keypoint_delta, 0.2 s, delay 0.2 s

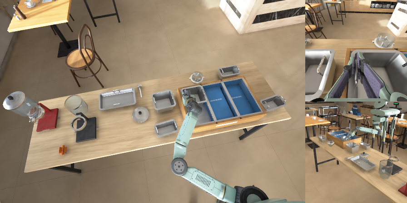R 178 1046 648, -13 54 83, 99 -2 16, 5. Base. Camera 1194, -6 87 49, 100 7 0

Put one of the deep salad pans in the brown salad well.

R499505498504499501494499499 B500500500
